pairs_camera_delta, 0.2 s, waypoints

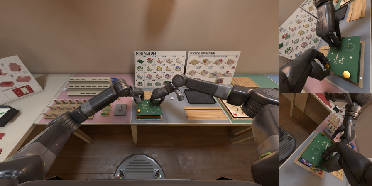R 117 72 641, 0 66 75, -100 0 0, 9, tips 15 35 124, 24 58 126, 6 59 125, -10 40 66, -22 39 59. L -4 56 652, 0 66 75, -71 53 -47, 15, tips 15 -31 124, 24 -61 125, 7 -61 126, -10 -40 66, -21 -39 60. Base. Head 0 47. Camera 604, 0 -66 -75

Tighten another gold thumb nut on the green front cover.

R: position x=+1 y=+4 z=+3 rotation rx=-0.2 ry=+0.1 rz=-0.2 grip=+1 thumb thumb_x=+1 thumb_y=+0 thumb_z=+0 index index_x=+0 index_y=+1 index_z=+1 middle middle_x=+0 middle_y=+0 middle_z=+0 little little_x=+0 little_y=+0 little_z=+0 | L: position x=+0 y=+0 z=+0 grip=-15 thumb thumb_x=+3 thumb_y=-25 thumb_z=-10 index index_x=-2 index_y=+12 index_z=-4 middle middle_x=-1 middle_y=+11 middle_z=-6 ring ring_x=+0 ring_y=+0 ring_z=-2 little little_x=+1 little_y=+0 little_z=-3 | base forward=+0 left=+0 turn_left=+0.0
